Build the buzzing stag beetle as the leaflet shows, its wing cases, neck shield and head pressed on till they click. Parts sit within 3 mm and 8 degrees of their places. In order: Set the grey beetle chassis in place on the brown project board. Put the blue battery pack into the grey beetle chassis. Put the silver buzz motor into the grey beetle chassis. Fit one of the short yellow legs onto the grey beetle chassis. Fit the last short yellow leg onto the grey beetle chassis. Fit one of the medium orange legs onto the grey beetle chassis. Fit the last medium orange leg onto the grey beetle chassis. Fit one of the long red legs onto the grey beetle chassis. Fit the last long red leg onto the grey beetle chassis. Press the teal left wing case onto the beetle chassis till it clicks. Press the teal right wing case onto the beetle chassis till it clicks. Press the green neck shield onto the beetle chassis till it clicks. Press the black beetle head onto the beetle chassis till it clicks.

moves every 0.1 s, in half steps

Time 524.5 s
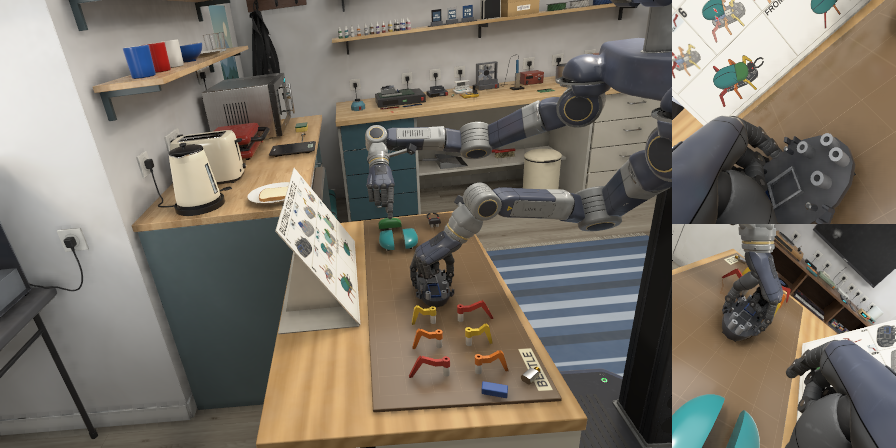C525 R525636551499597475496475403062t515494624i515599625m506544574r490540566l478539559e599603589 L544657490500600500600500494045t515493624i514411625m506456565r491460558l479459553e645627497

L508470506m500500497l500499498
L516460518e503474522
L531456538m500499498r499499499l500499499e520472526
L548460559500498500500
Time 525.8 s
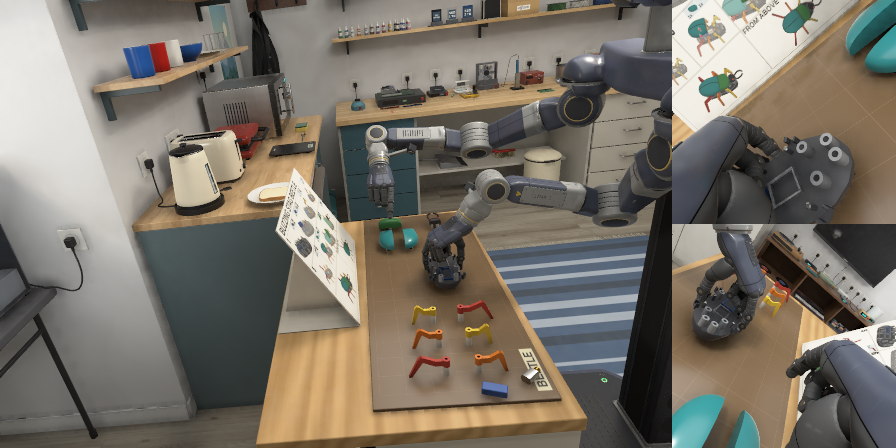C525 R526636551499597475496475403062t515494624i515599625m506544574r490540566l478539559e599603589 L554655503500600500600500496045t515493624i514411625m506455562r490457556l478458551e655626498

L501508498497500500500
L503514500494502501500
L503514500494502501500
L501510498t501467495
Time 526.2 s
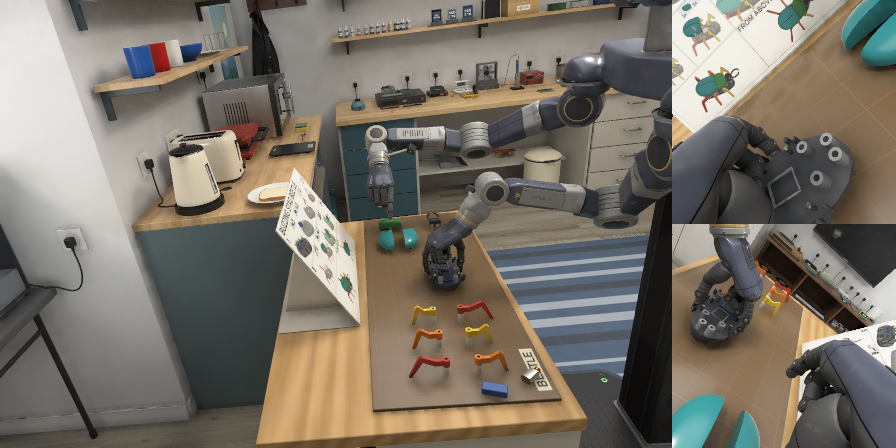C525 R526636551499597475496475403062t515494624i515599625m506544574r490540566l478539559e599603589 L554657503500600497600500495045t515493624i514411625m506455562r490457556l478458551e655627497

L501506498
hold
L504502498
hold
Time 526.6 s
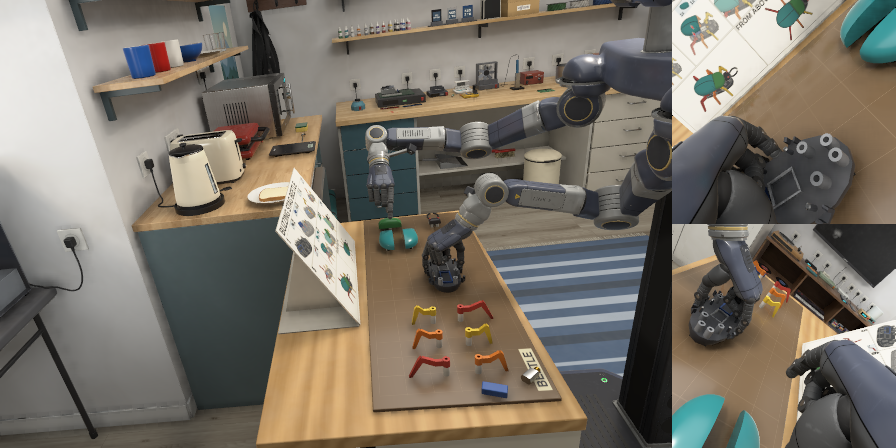C525 R526636551499597475496475403062t515494624i515599625m506544574r490540566l478539559e599603589 L554658503500600497600500495045t515493624i514411625m506455562r490457556l478458551e655627497

Lt500474497i502526498
Lt500491500i501509500
Lt500501500i500499500
Lt501502500i500498500
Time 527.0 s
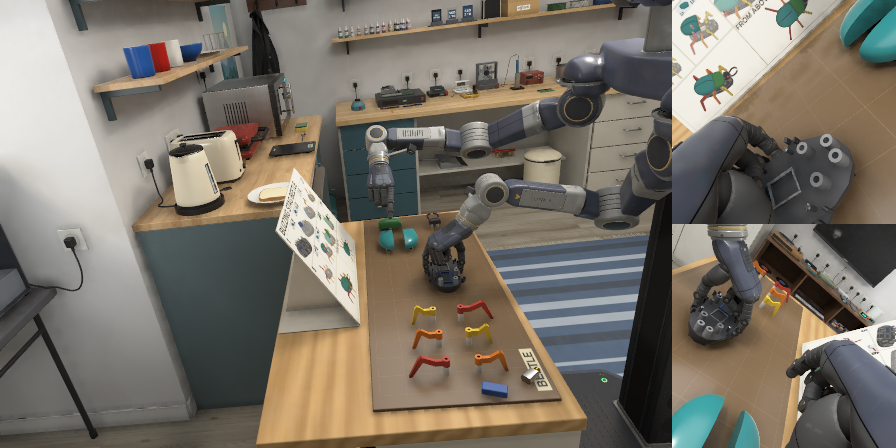C525 R526636551499597475496475403062t515494624i515599625m506544574r490540566l478539559e599603589 L554658503500600497600500495047t515495624i515410625m506455562r490457556l478458551e655627496

Lt501503500i500497500
Lt500503500i500496500
L501502498t500509500i500492500m500501505r500502504l501502502
Lt500507500i500496500m500501506r500501503l501503503
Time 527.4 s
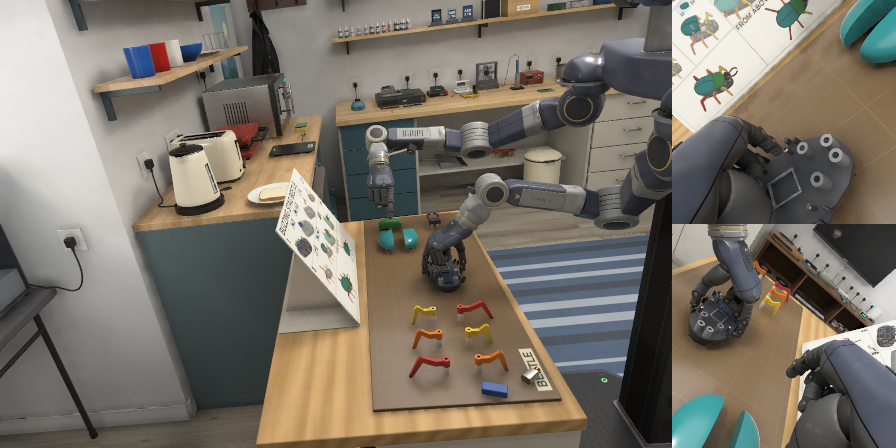C525 R526636551499597475496475403062t515494624i515599625m506544574r490540566l478539559e599603589 L554658503500600497600500495059t515502625i514401625m506456565r490458558l479460552e655627496

Lt500504500i501500500m500500506r500502506l500502505
Lm500500506
Lt500499500i500501500m500500506l500500503
Lr500500502
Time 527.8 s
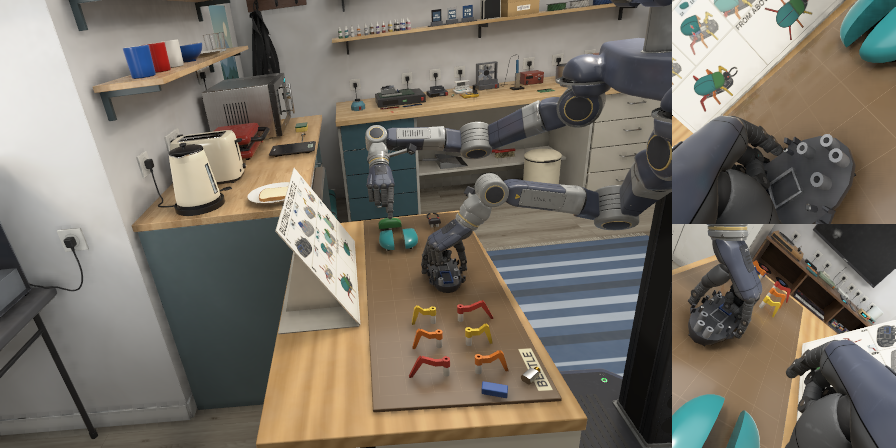C525 R526636551499597475496475403062t515494624i515599625m506544574r490540566l478539559e599603589 L554658503500600497600500495059t515503624i515403626m506456573r490460562l478461557e655627496

Lr500500502l501500502
Lr500500502
Lr500500502l500500502
L501498498t500496500i500504500r500500502
L501482498t500488500i500511500l500500501
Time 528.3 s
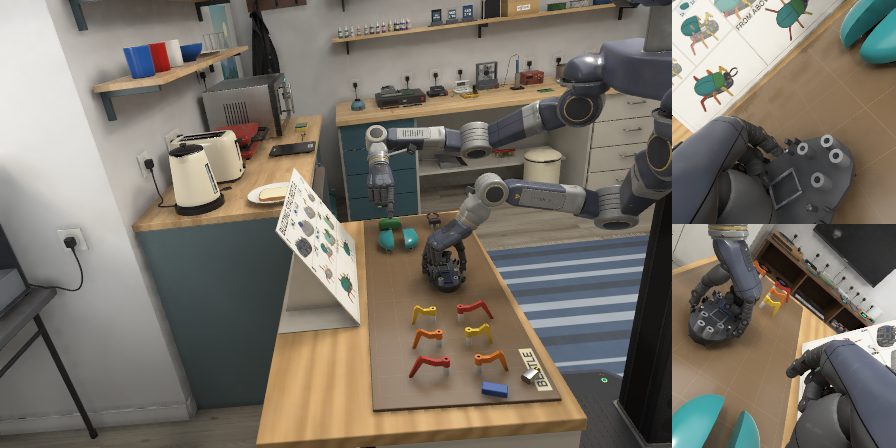C525 R526636551499597475496475403062t515494624i515599625m506544574r490540566l478539559e599603589 L554657503500600497600500495054t515500625i515406626m506456574r490460566l478461559e655627497

L502464497i500511500e493476522
L503454487t500490500i500510500e488474524
L502452468500502500500t500493500i501507500m500500499r500500499l500500499e482480519
L502464437502506501500t501482498i502517498m500500497r500500497l501500498e477492510
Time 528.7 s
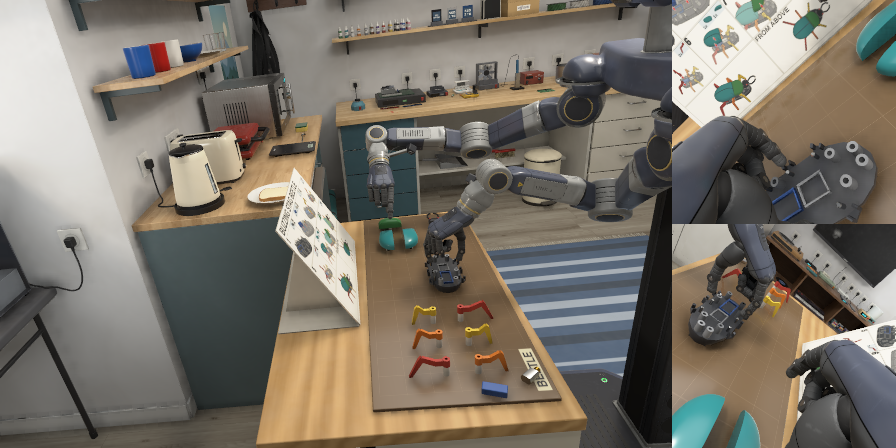C525 R526636551499597475496475403062t515494624i515599625m506544574r490540566l478539559e599603589 L554647498500600497600500493035t515487625i515420626m506456573r490460565l478461559e653623500

L504480408502508501500t500499500i500502500m500500501r499500500l501500500e470502499
L504492393501510498500i499496500r500500501l500500501e458508492
L505496388501510498500m500500502r500500502e448508489
R501502498 L503496387500510500500e439506487
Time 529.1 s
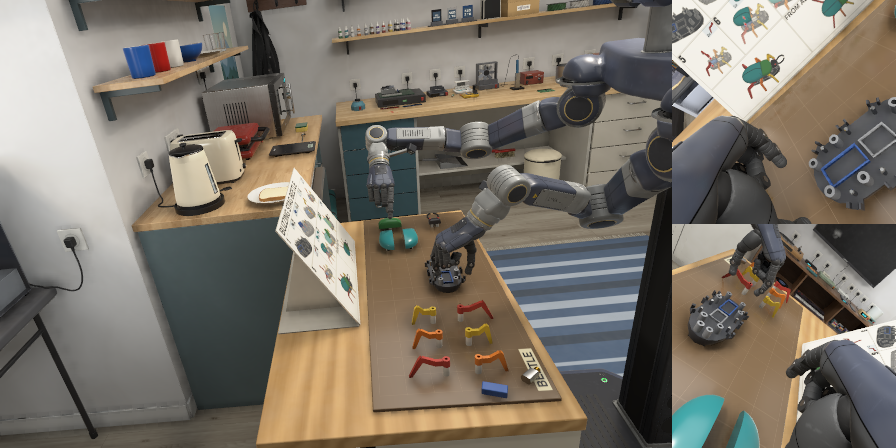C525 R525636551499597475496475403062t515494624i515599625m506544574r490540566l478539559e599603589 L554645475500600498599500487035t515487625i515419625m506456574r490460566l478461560e646626498

L502496389500510500500e428504484
L503496390502510501500e418502478
L505498388502510501500e410500472
L505498388500510500500e403496461
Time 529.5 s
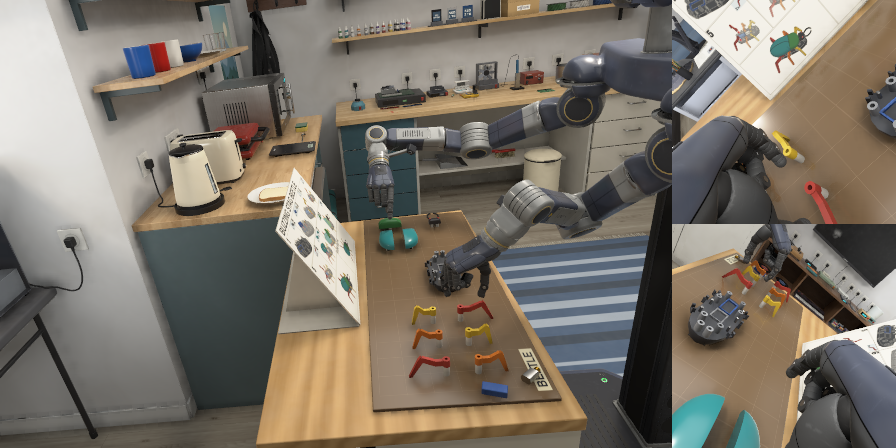C525 R525636551499597475496475403062t515494624i515599625m506544574r490540566l478539559e598603588 L555644451499600499598501479035t515488625i515419625m506456574r490460566l478461560e630627493

L503496390501510498500e399490450
L502498389501510498500e399488440
L503498387500510500500e403486430
L503498387500510500500e410482420
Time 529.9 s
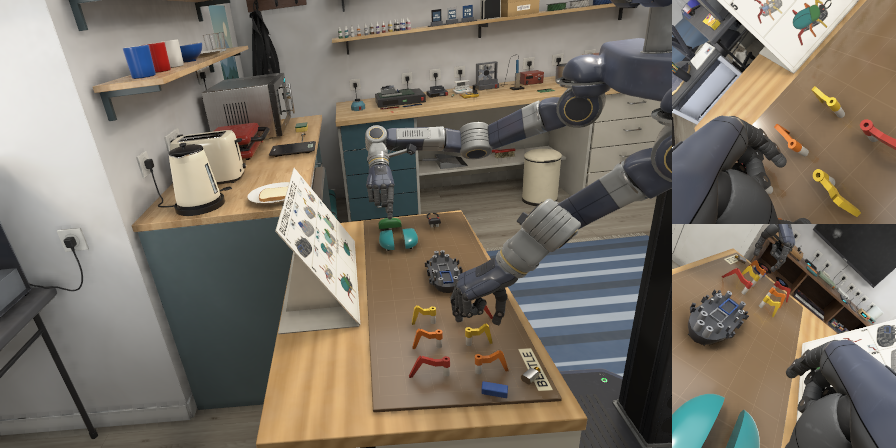C525 R525636551499597475496475403062t515494624i515599625m506544574r490540566l478539559e599603589 L555642427500600500596500471035t515488625i515419625m506456574r490460566l478461560e609626480

L505498388502510501500e419480412
L505506391502508501500e434482409
L503516403500508500500e452488416
L502534433e478498444
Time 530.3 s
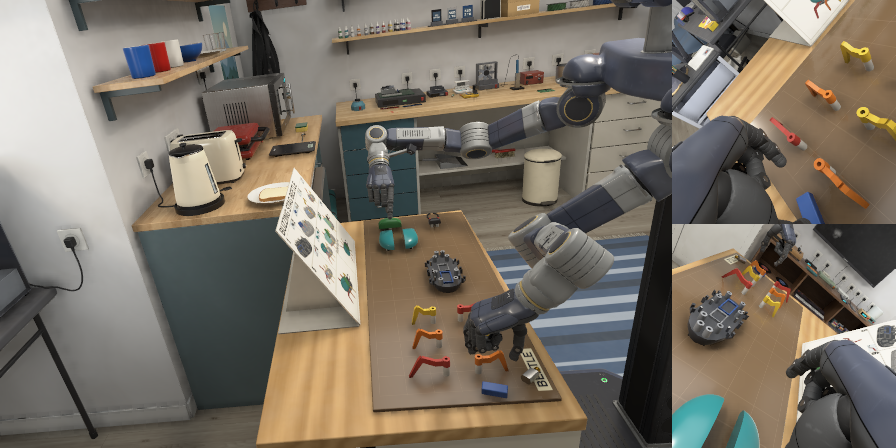C525 R525636550499597475496475403062t515494624i515599625m506544574r490540566l478539559e599603589 L555645405500600500594500465035t515488625i515419625m506456574r490460566l478461560e596623461

L503548464e499508476
L503542487499500502500
L502530497
hold
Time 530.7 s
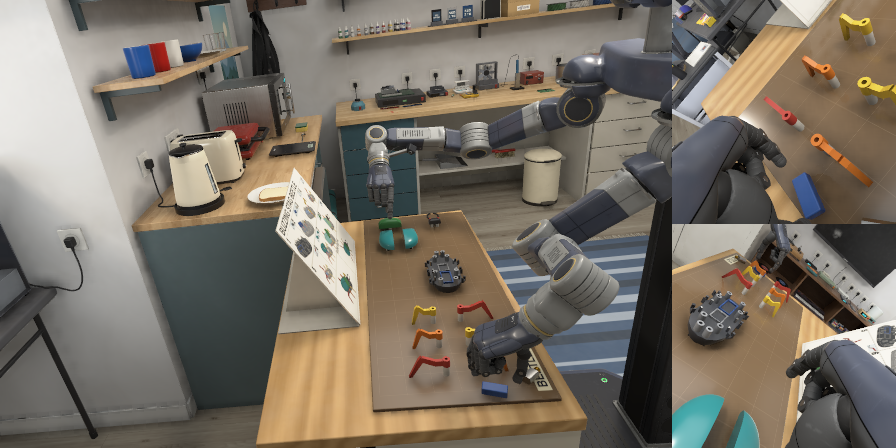C525 R525636550499597475496475403062t515494624i515599625m506544574r490540566l478539559e599603589 L555652402499600500593501464035t515488625i515419625m506456574r490460566l478461560e597626458

L502506501500500500500
hold
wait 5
L502502501
hold
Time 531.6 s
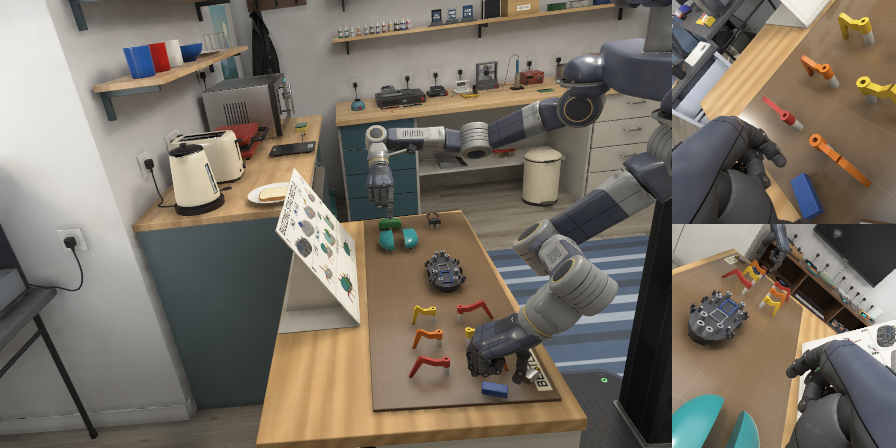C525 R525636550499597475496475403062t515494624i515599625m506544574r490540566l478539559e599603589 L555652402500600500593500464035t515488625i515419625m506456574r490460566l478461560e597626458

hold
hold
L503518500
L503532500
L501534498
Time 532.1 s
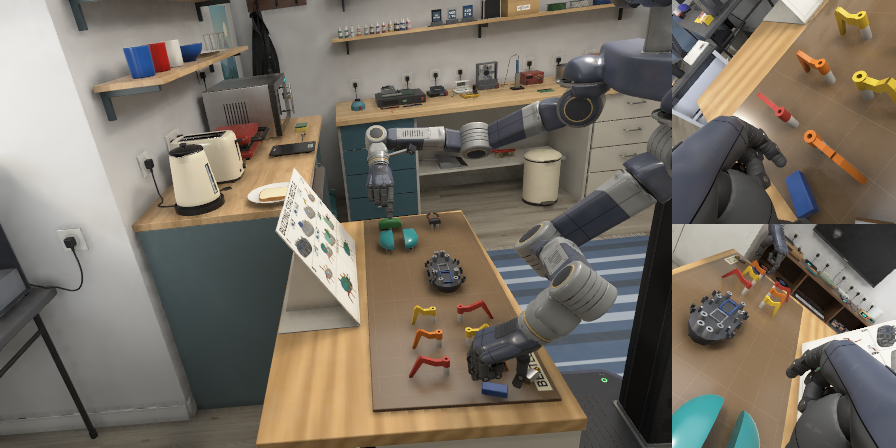C525 R525636550499597475496475403062t515494624i515599625m506544574r490540566l478539559e599603589 L555656402500600500593500464035t515488625i515419625m506456574r490460566l478461560e599627458

L501528498
hold
L502506501
L502502501
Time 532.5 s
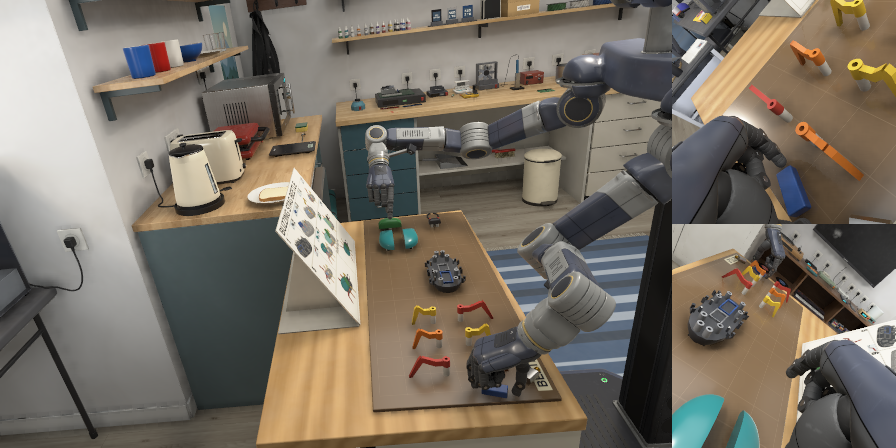C525 R525636550499597475496475403062t515494624i515599625m506544574r490540566l478539559e599603589 L555659402500600500593500464035t515488625i515419625m506456574r490460566l478461560e600629459

hold
Lt500495500i500504500
Lt500494500i500505500
Li500505500
Lt500496500i500505500
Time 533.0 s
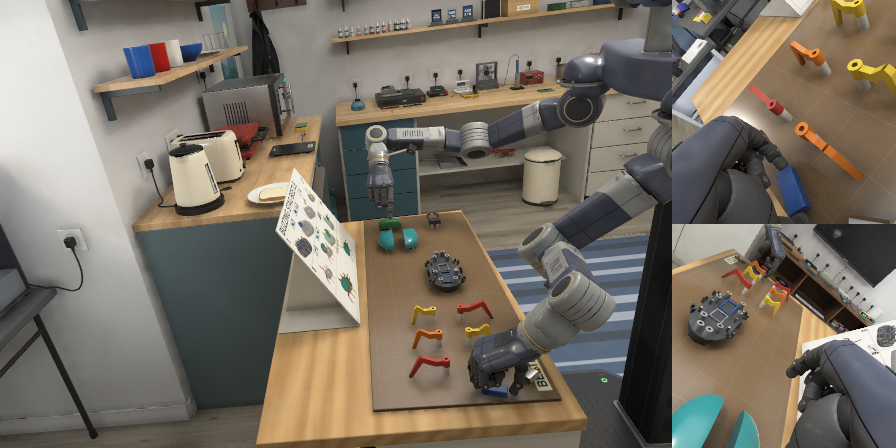C525 R525636550499597475496475403062t515494624i515599625m506544574r490540566l478539559e599603589 L555659402500600500593500464028t515483625i515423625m506456574r490460566l478461560e600629459

Lt500496500i500505500
Lt499500500i500502500
Lt500494499i501506499m500500499r500500499l501500499
Lt501488498i502512498m500500497r500500497l501500497
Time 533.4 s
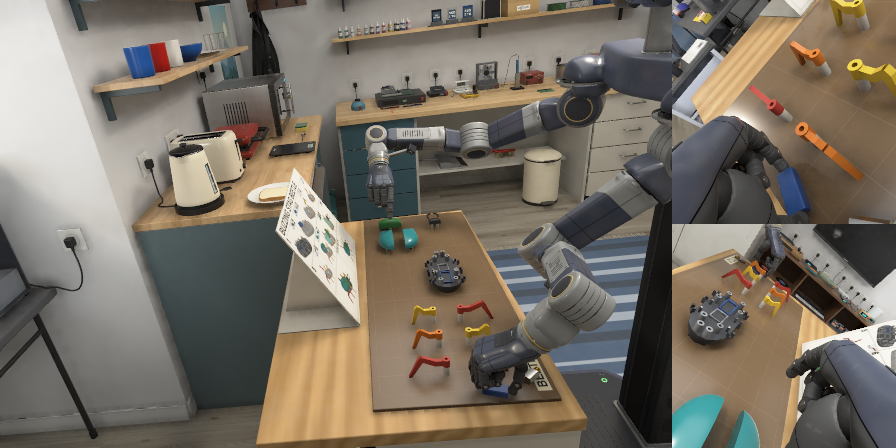C525 R525636550499597475496475403062t515494624i515599625m506544574r490540566l478539559e599603589 L555659402500600500593500464025t515481625i515426625m506456574r490460565l479461559e600629459

Lt502482496i502517496
Lm500500497r500500497l501500497
Lt501482496i501518496m500500497r500500497l501500497
Lm500500497r500500497
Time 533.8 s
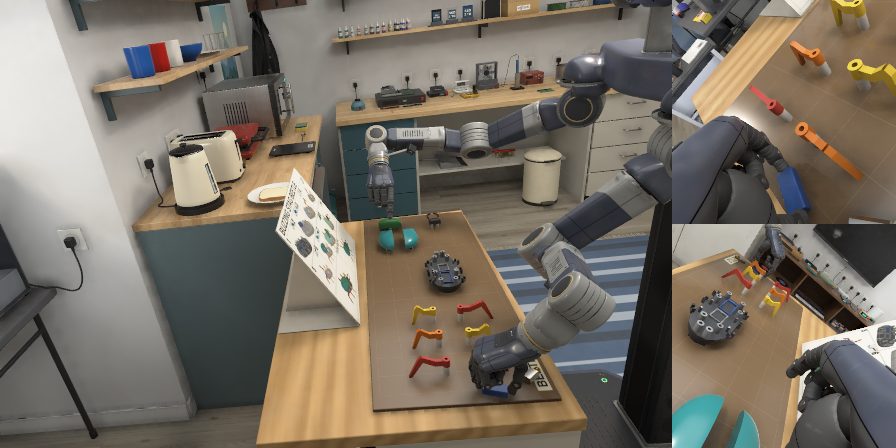C525 R525636550499597475496475403062t515494624i515599625m506544574r490540566l478539559e599603589 L555659402500600500593500464024t515480624i515427625m506456570r490460561l479461555e600629459

Lm500500497r500500497l500500498
L501500498m500500497r500500497l500500498
L501490498
L502480501m500500497r500499498l500499498
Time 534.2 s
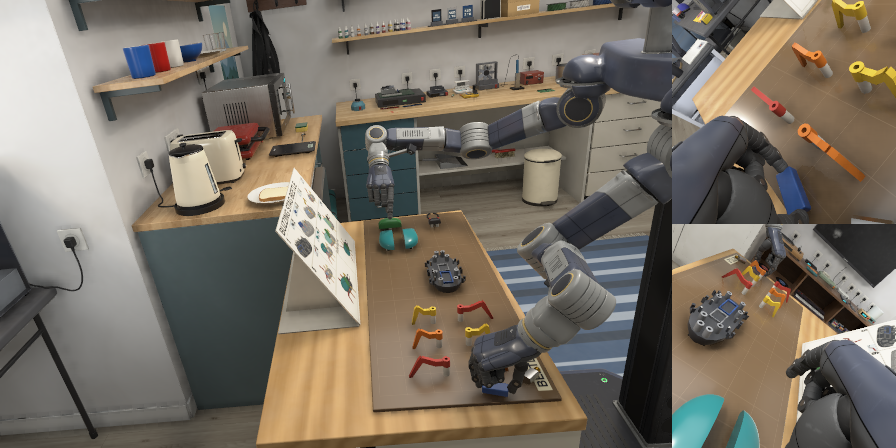C525 R525636550499597475496475403062t515494624i515599625m506544574r490540566l478539559e599603589 L555658402500600500593500464024t515480624i514427625m506456566r491460558l479461553e600628458

L502486501
L503490500
L503468500m500499498r499499499l500499499e480478497
L501442508500504500500e471470498
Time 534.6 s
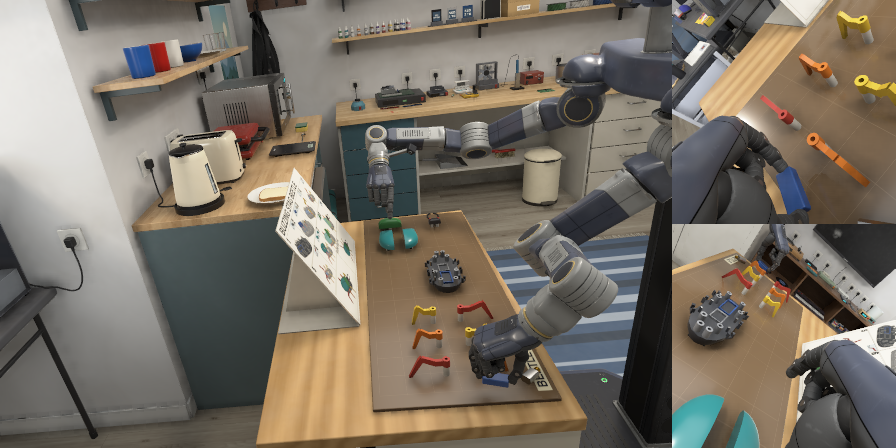C525 R525636550499597475496475403062t515494624i515599625m506544574r490540566l478539559e599603589 L555651403499600500593501464024t515480624i514427625m506456563r490459557l479459551e598626458

L499438543500518500500e481476511
L501450582500534500500r500498499l500499500e492480532
L499474610500544500500e491456569
L499496622500548500500e492436593
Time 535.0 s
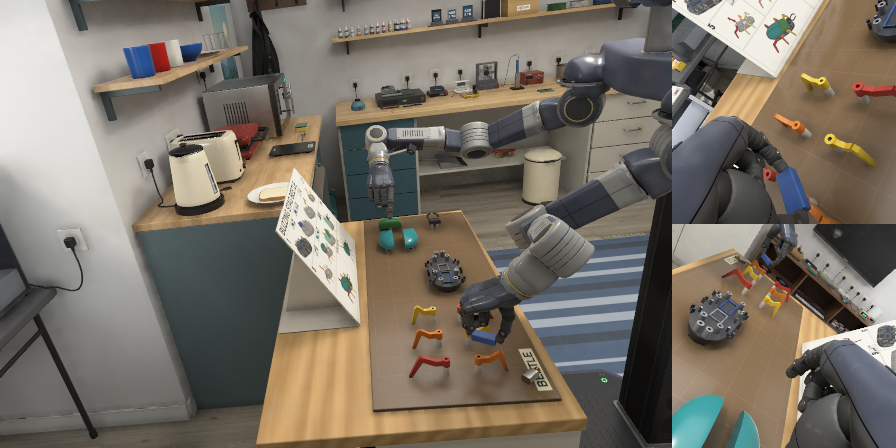C525 R525636550499597475496475403062t515494624i515599625m506544574r490540566l478539559e599603589 L555643422499600500581501441024t515480624i514427625m506455563r490457556l478458551e596620467

L498508627501552498500e505438596
L498510627501552498500e521454583
L500508625502552501500e532470569
L498510624502552501500e538482558
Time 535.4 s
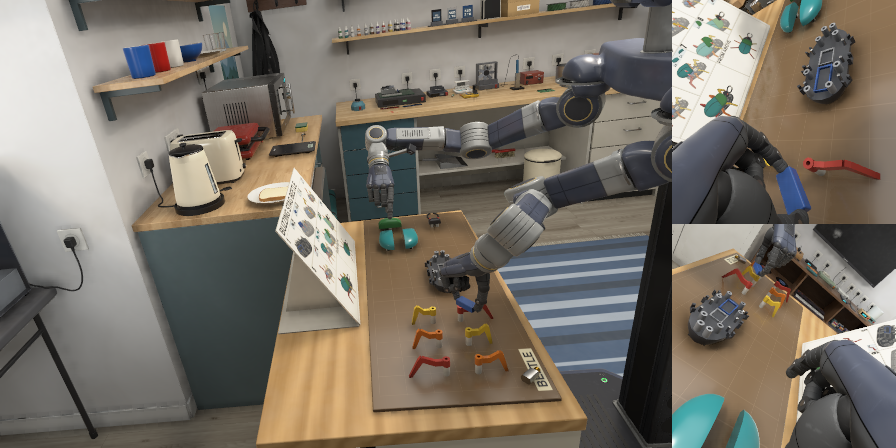C525 R525636551499597475496475403062t515494624i515599625m506544574r490540566l478539559e599603589 L554644450499600500551501414024t515480624i514427625m506455563r490457556l478458551e601611486

L498510624500550500500e540488550
L498508624500550500500e539492541
L499508620502550501500e533494532
L500510612503546500500e526492526
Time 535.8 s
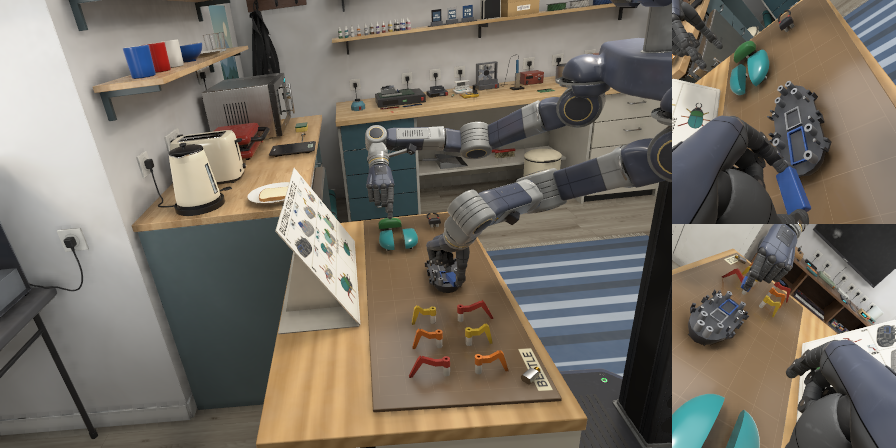C525 R525636551499597475496475403062t515494624i515599625m506544574r490540566l478539559e599603589 L554646477499600500515500401024t515480624i514427625m506455563r490457556l478458551e611610495

L499512594503538500500e516492518
L499516571502530501500e511494512
L500520541502518501500
L502522517502508501500
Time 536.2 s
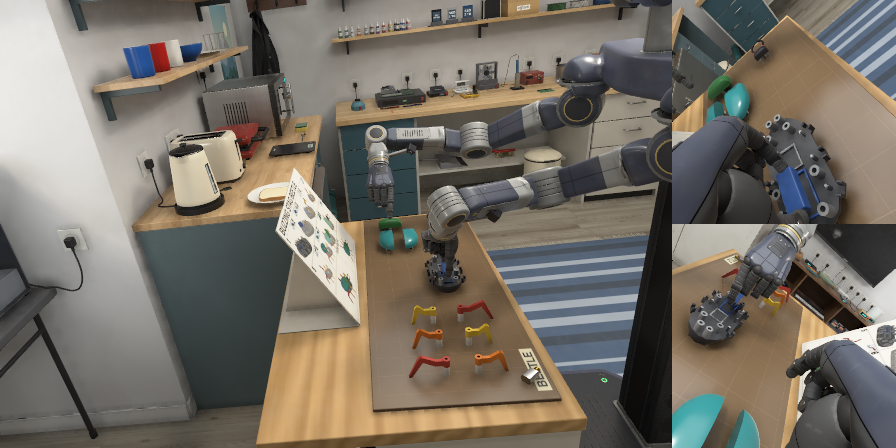C525 R525636551499597475496475403062t515494624i515599625m506544574r490540566l478539559e599603589 L553650491500600501496501400024t515480624i514427625m506455563r490457556l478458551e614610498

hold
L501504498
hold
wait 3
L501502496
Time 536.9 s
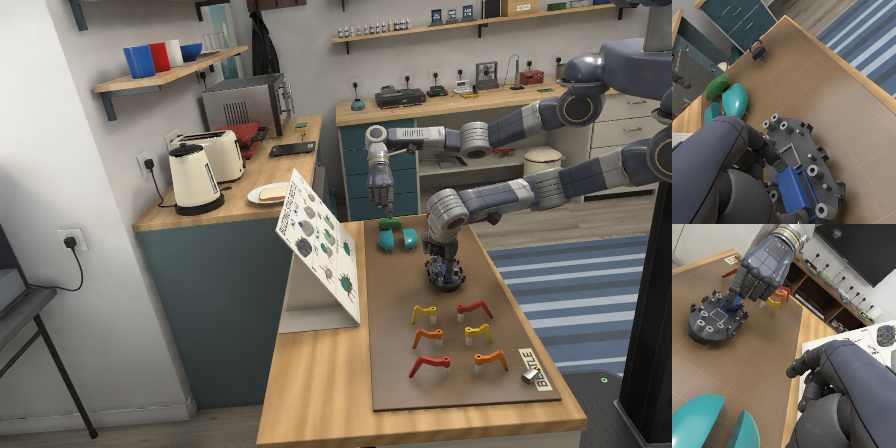C525 R525636551499597475496475403062t515494624i515599625m506544574r490540566l478539559e599603589 L553651491499600501495501400024t515480624i514427625m506455563r490457556l478458551e615611498

hold
hold
hold
L504502498500502500500
L504506498502502501500
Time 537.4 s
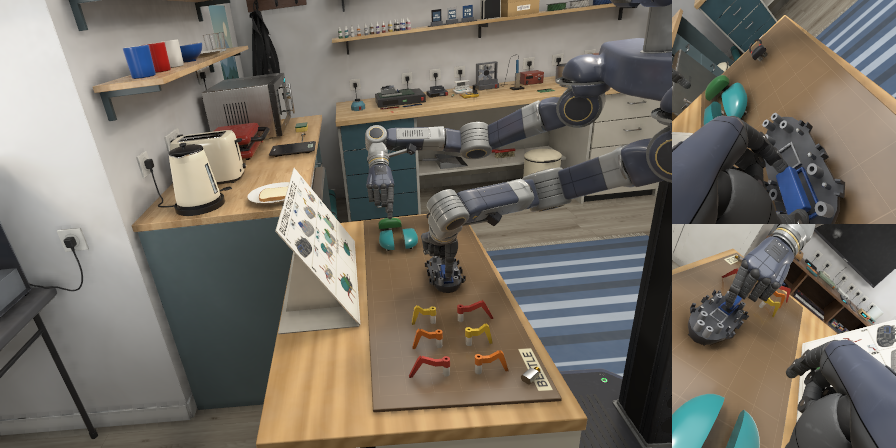C525 R525636551499597475496475403062t515494624i515599625m506544574r490540566l478539559e599603589 L553651491499600501495501400024t515480624i514427625m506455563r490457556l478458551e615611498

L504510498502502501500
L502510497
L501512498
L501512498
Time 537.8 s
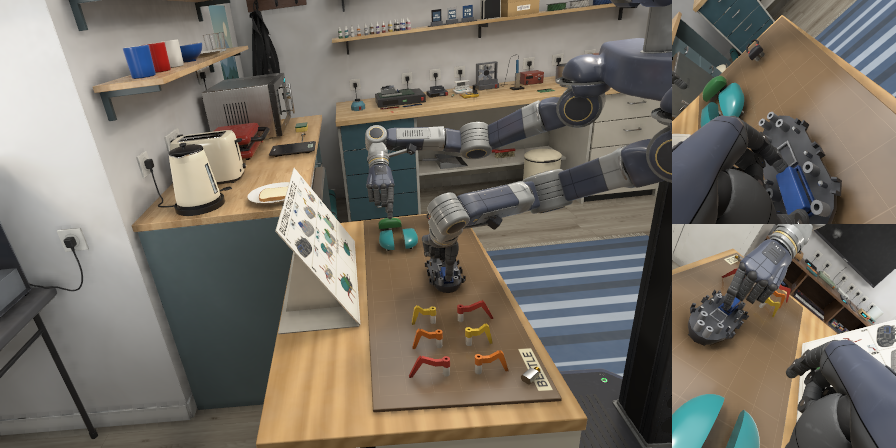C525 R525636551499597475496475403062t515494624i515599625m506544574r490540566l478539559e599603589 L553653491499600502494502400024t515480624i514427625m506455563r490457556l478458551e615612497

hold
hold
hold
Lt500491499i502509499
Lt500499500i500501500
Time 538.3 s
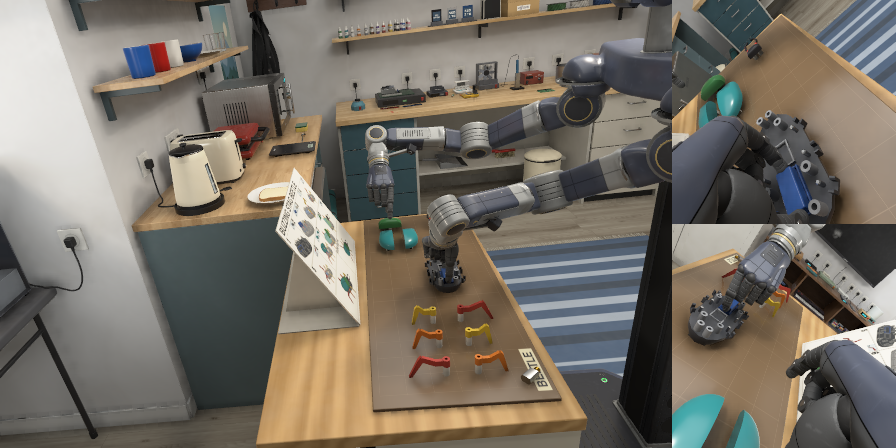C525 R525636551499597475496475403062t515494624i515599625m506544574r490540566l478539559e599603589 L553653491499600502494502400024t515480624i515426625m506455563r490457556l478458551e615612497

Lt500502500i500499500
Lt500503500i499498500
Lt500503500i500497500
Li500497500
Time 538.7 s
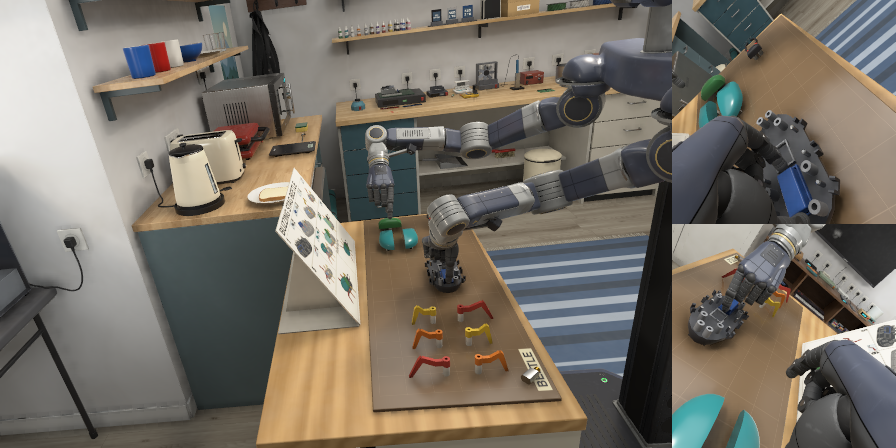C525 R525636551499597475496475403062t515494624i515599625m506544574r490540566l478539559e599603589 L553653491499600502494502400029t515483624i514424625m506455563r490457556l478458551e615612497

Lt500502500m500501502r500501502l500501501
Lm500501506r500503503l501502503
L502492497m500502507r500502506l501502506
L502474497i501500500m500501507r500500504
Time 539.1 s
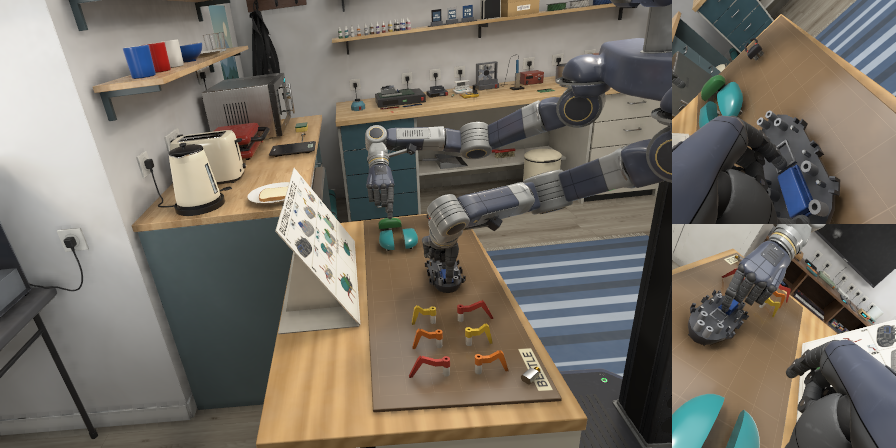C525 R525636551499597475496475403062t515494624i515599625m506544574r490540566l478539559e599603589 L553653491499600502494502400031t515485624i514422625m506457568r490460560l479460554e615612497

L503458493500498500500m500500505r500500503l500500502
L507452482500496500500m500499504r500500502l500500502e483458515
L511458458500490500500r500500502e477430522
L519472425500482500500r500500502e469422516
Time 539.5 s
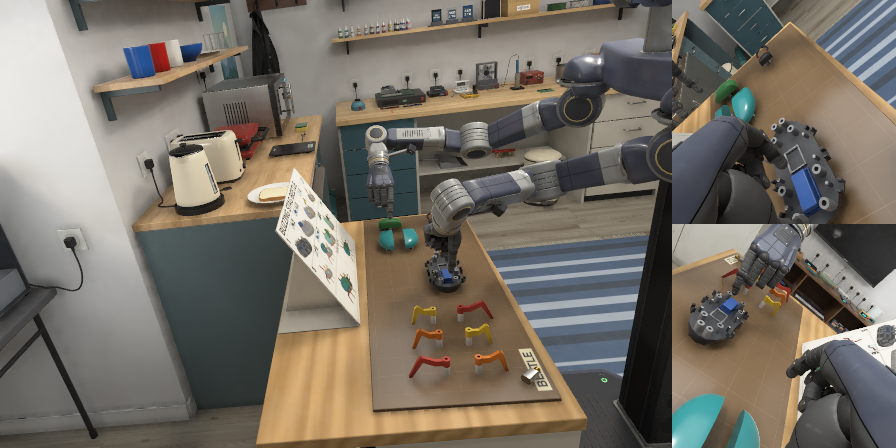C525 R525636551499597475496475403062t515494624i515599625m506544574r490540566l478539559e599603589 L554643486499600502498502400031t515485624i515422625m506457574r490459563l478461558e612604500

L526484400500476500500r500500502l500500502e459428500
L529492393498474499500e453442485
L528496392500474497500r500501501e446450472
L528496392500474497500l501500500e440452460
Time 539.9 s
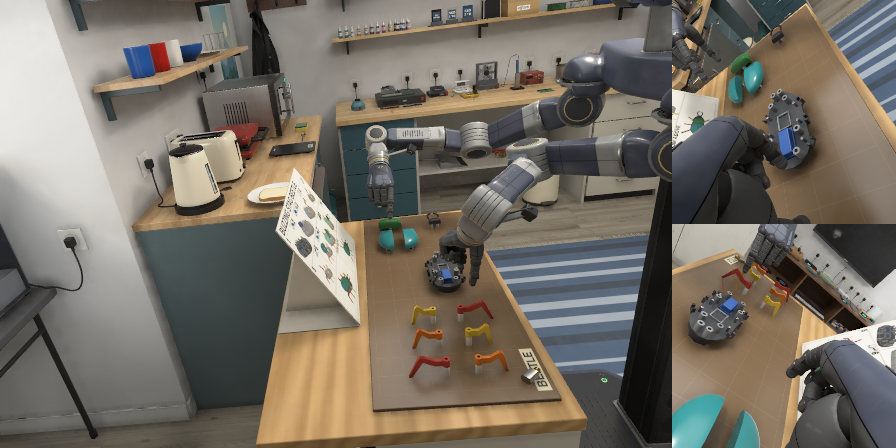C525 R525636551499597475496475403062t515494624i515599625m506544574r490540566l478539559e599603588 L560640464499600502517502401031t515485624i515422625m506456574r490459565l478461560e603591498

L526496390498474499500r500500501e439456451
L527496389498474499500e438460440
L529496390498474499500e438450430
L528494392498474499500e442436423
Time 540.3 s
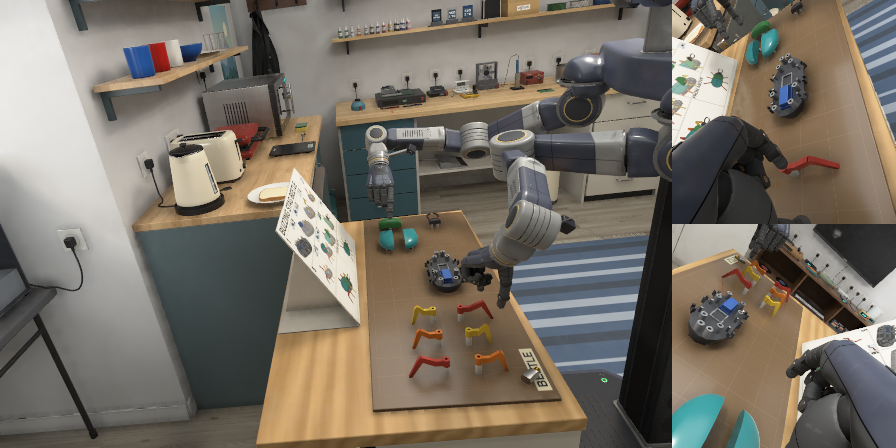C525 R525636551499597475496475403062t515494624i515599625m506544574r490540566l478539559e599603589 L566639440499600501537501407031t515485624i515422625m506456574r490460566l479461560e589582485

Re496488499 L528496392498474499500e447430409
L528498392498474499500e455430400
L526512398498476499500e466438398
L523532411498480499500e477454397
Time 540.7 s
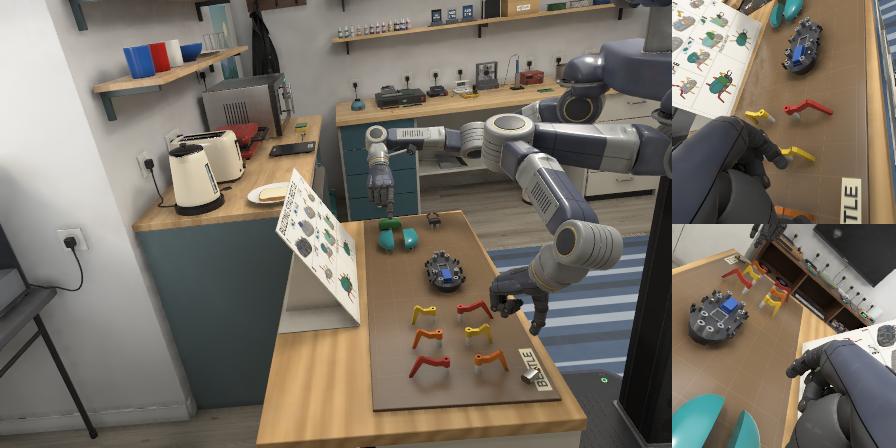C525 R525636550499597475496475403062t515494624i515599625m506544574r490540566l478539559e599603589 L571639417500600501554501416031t515485624i515422625m506456574r490460566l479461560e579568463

L516550436498486499500e486488422
L509560469498492499500e492518465
L503554493e496526492
L502538501e498518499
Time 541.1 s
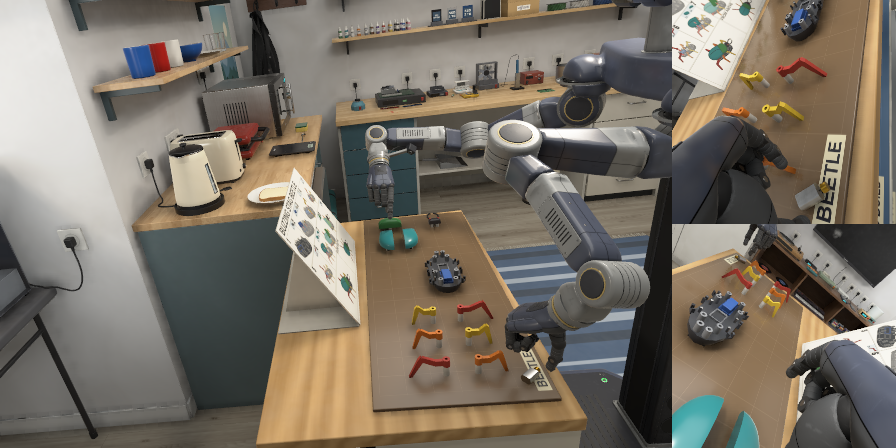C525 R525636550499597475496475403062t515494624i515599625m506544574r490540566l478539559e599603589 L573650408501600501560500420031t515485624i515422625m506456574r490460566l479461560e576571451

L502522501e500506500
hold
hold
hold
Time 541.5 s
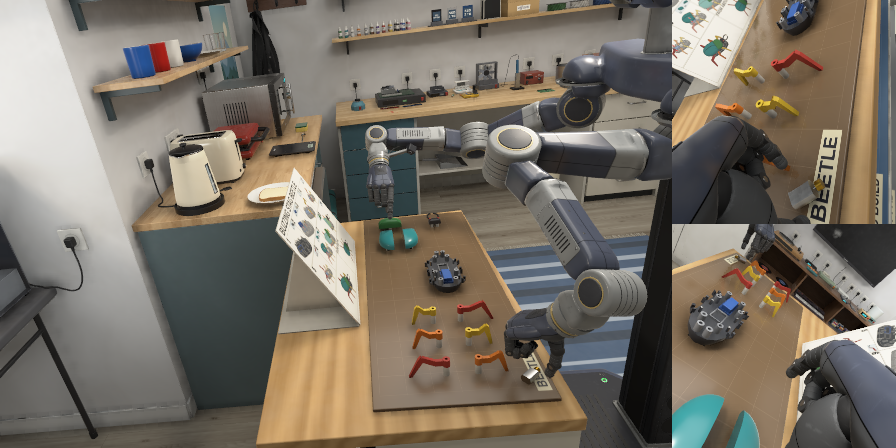C525 R525636550499597475496475403062t515494624i515599625m506544574r490540566l478539559e599603589 L573653408501600500560500420031t515485624i515422625m506456574r490460566l479461560e576572451

L502502501
hold
hold
L502504501
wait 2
